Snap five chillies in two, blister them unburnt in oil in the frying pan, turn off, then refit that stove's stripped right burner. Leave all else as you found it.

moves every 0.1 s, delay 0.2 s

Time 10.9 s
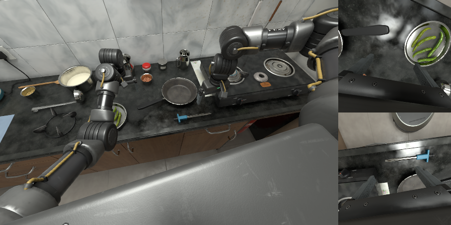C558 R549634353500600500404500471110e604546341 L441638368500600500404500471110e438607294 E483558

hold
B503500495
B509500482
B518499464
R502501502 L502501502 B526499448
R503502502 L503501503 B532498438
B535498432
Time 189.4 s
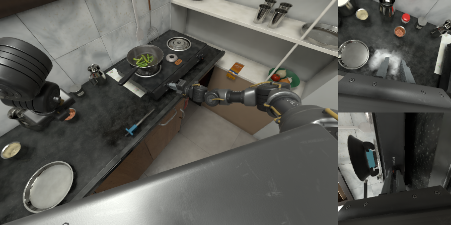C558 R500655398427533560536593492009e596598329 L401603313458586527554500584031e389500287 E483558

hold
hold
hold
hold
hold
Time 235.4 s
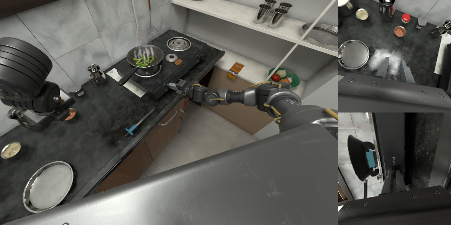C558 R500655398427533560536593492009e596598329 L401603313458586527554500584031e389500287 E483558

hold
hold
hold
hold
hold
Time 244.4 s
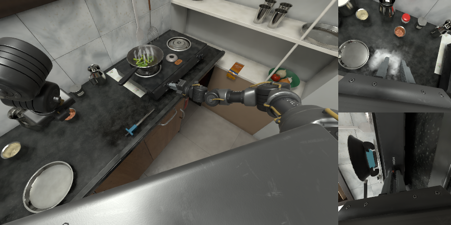C558 R500655398427533560536593492009e596598329 L401603313458586527554500584031e389500287 E483558

hold
hold
hold
hold
hold
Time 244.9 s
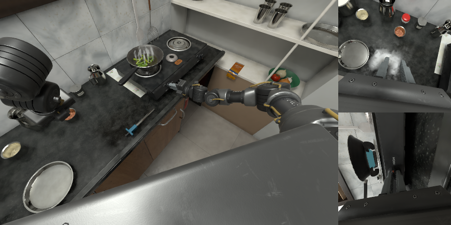C558 R500655398427533560536593492009e596598329 L401603313458586527554500584031e389500287 E483558

hold
hold
hold
hold
hold
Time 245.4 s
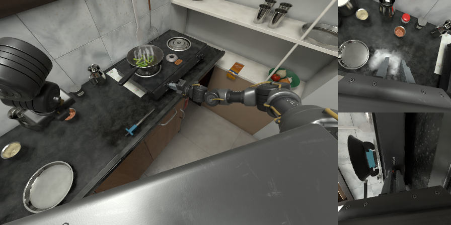C558 R500655398427533560536593492009e596598329 L401603313458586527554500584031e389500287 E483558

hold
hold
hold
hold
hold
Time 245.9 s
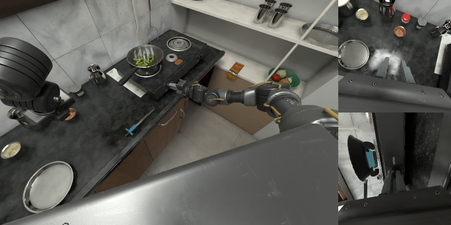C558 R500655398427533560536593492009e596598329 L401603313458586527554500584031e389500287 E483558

hold
hold
hold
hold
hold
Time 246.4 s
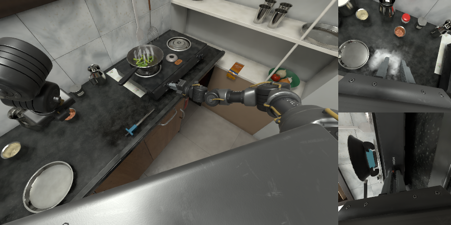C558 R500655398427533560536593492009e596598329 L401603313458586527554500584031e389500287 E483558

hold
hold
hold
hold
hold
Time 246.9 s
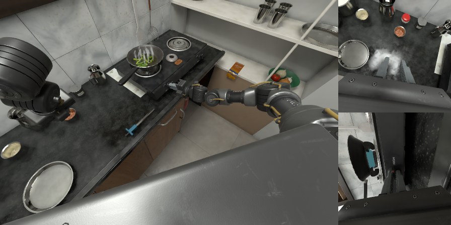C558 R500655398427533560536593492009e596598329 L401603313458586527554500584031e389500287 E483558

hold
hold
hold
hold
hold
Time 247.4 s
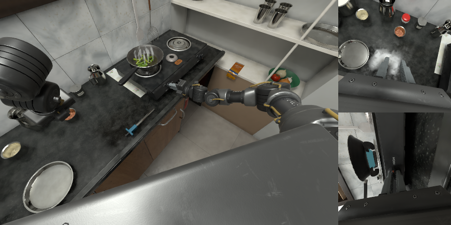C558 R500655398427533560536593492009e596598329 L401603313458586527554500584031e389500287 E483558

hold
hold
hold
hold
hold
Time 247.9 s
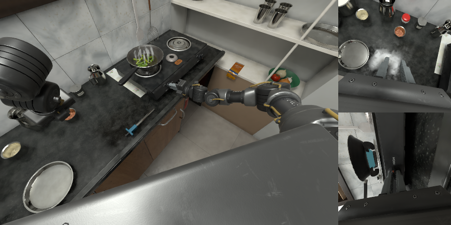C558 R500655398427533560536593492009e596598329 L401603313458586527554500584031e389500287 E483558

hold
hold
hold
hold
hold
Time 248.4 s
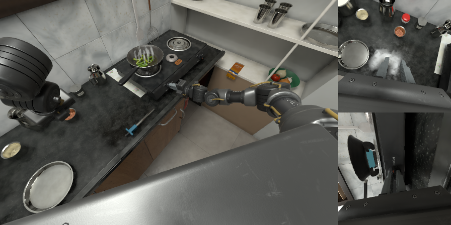C558 R500655398427533560536593492009e596598329 L401603313458586527554500584031e389500287 E483558

hold
hold
hold
hold
hold
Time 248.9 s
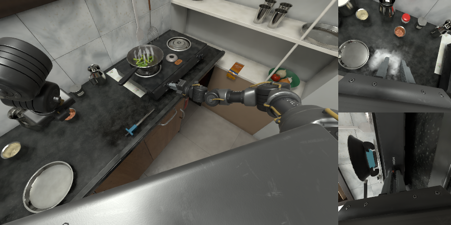C558 R500655398427533560536593492009e596598329 L401603313458586527554500584031e389500287 E483558

hold
hold
hold
hold
hold
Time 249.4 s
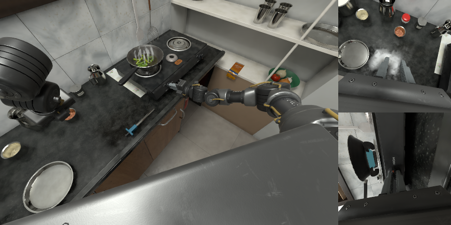C558 R500655398427533560536593492009e596598329 L401603313458586527554500584031e389500287 E483558

hold
hold
hold
hold
hold
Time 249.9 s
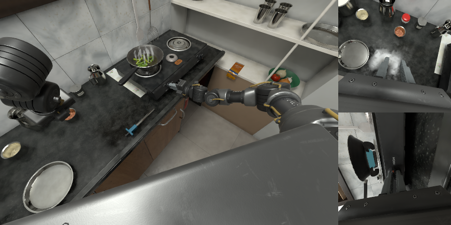C558 R500655398427533560536593492009e596598329 L401603313458586527554500584031e389500287 E483558

hold
hold
hold
hold
hold
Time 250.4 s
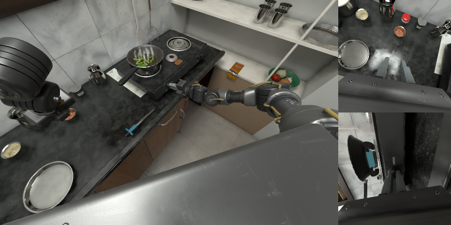C558 R500655398427533560536593492009e596598329 L401603313458586527554500584031e389500287 E483558

hold
hold
hold
hold
hold
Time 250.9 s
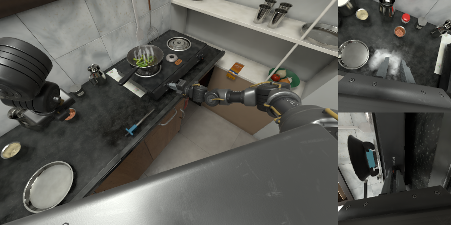C558 R500655398427533560536593492009e596598329 L401603313458586527554500584031e389500287 E483558

hold
hold
hold
hold
hold
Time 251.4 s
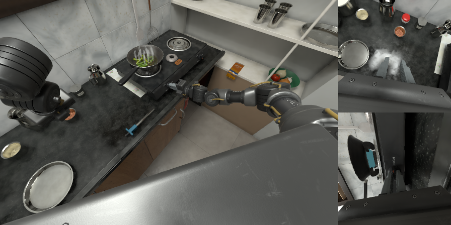C558 R500655398427533560536593492009e596598329 L401603313458586527554500584031e389500287 E483558

hold
hold
hold
hold
hold
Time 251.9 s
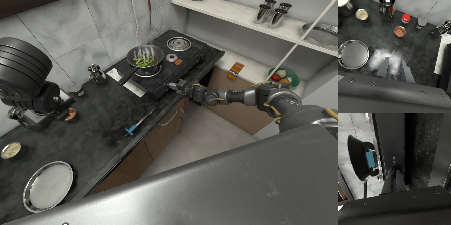C558 R500655398427533560536593492009e596598329 L401603313458586527554500584031e389500287 E483558

hold
hold
hold
hold
hold
